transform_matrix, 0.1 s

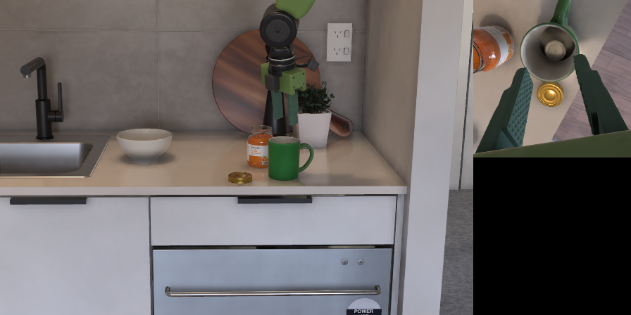R 860 -285 148, -4 -23 -97, -78 62 -11, 44. Base. Camera 530 1573 540, 23 -94 -25, -97 -24 1
matrix: -0.628 -0.777 -0.042 0.860 -0.751 0.619 -0.227 -0.285 0.203 -0.111 -0.973 0.148; gripper: 0.044
base: 0.000 0.000 0.000

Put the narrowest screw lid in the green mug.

matrix: -0.554 -0.831 -0.043 0.855 -0.766 0.530 -0.364 -0.272 0.326 -0.168 -0.930 0.158; gripper: 0.084
